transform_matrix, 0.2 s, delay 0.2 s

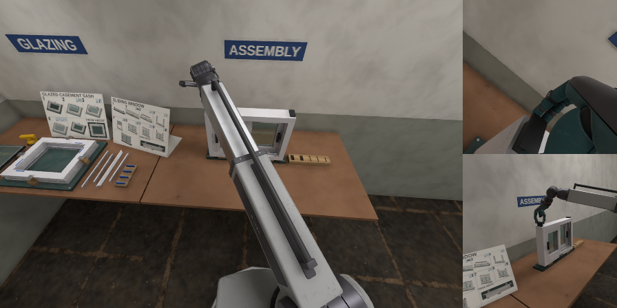R 790 357 381, 0 0 -100, 100 2 0, 46, tips 15 15 122, 24 76 123, 7 76 123, -8 28 65, -17 31 57. Base. Head 5 48. Camera 33 179 873, 67 6 -74, 9 -100 0
matrix: -0.022 1.000 0.002 0.790 1.000 0.022 0.001 0.357 0.001 0.002 -1.000 0.381; gripper: 0.046; thumb: 0.015 0.015 0.122; index: 0.024 0.076 0.123; middle: 0.007 0.076 0.123; ring: -0.008 0.028 0.065; little: -0.017 0.031 0.057
base: 0.000 0.000 0.000
head: 0.085 0.838

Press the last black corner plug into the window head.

matrix: -0.022 1.000 0.002 0.790 1.000 0.022 0.001 0.358 0.001 0.002 -1.000 0.366; gripper: 0.031; thumb: 0.016 0.028 0.120; index: 0.023 0.067 0.122; middle: 0.007 0.071 0.122; ring: -0.008 0.028 0.063; little: -0.017 0.031 0.058
